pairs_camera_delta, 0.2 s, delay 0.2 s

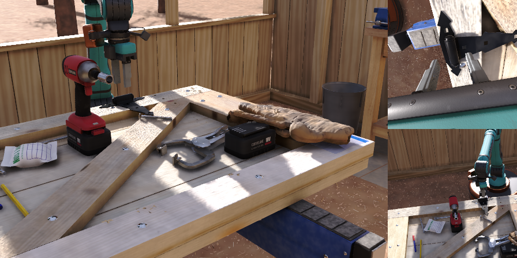R -220 -146 1372, 1 93 36, 64 26 -72, 49. Camera 1292, -2 -94 -35

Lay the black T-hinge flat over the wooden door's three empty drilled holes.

position x=+0 y=+12 z=+4 rotation rx=-0.4 ry=+0.4 rz=+0.3
